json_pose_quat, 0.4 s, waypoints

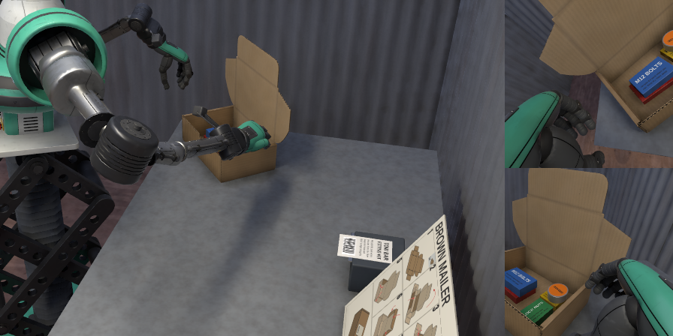R 456 -199 910, 13 57 -81, 90 28 34, 63, tips 15 8 125, 21 86 125, 4 86 125, -13 86 121, -28 88 109. L 409 160 933, -9 1 -100, -100 4 9, 30, tips 15 -25 124, 21 -69 125, 4 -69 125, -12 -70 121, -28 -72 109. Base. Camera -170 -1472 1727, 39 75 -53, 90 -44 4
{"right": {"position": [0.456, -0.199, 0.910], "rotation": [0.107, -0.529, -0.792, -0.285], "gripper": 0.063, "thumb": [0.015, 0.008, 0.125], "index": [0.021, 0.086, 0.125], "middle": [0.004, 0.086, 0.125], "ring": [-0.013, 0.086, 0.121], "little": [-0.028, 0.088, 0.109]}, "left": {"position": [0.409, 0.160, 0.933], "rotation": [0.027, 0.690, -0.722, -0.035], "gripper": 0.030, "thumb": [0.015, -0.025, 0.124], "index": [0.021, -0.069, 0.125], "middle": [0.004, -0.069, 0.125], "ring": [-0.012, -0.070, 0.121], "little": [-0.028, -0.072, 0.109]}, "base": [0.000, 0.000, 0.000]}

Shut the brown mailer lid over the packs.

{"right": {"position": [0.558, -0.224, 0.908], "rotation": [0.258, -0.577, -0.674, -0.382], "thumb": [0.015, 0.008, 0.124], "ring": [-0.013, 0.087, 0.121], "little": [-0.027, 0.088, 0.109]}, "left": {"index": [0.021, -0.070, 0.125]}}
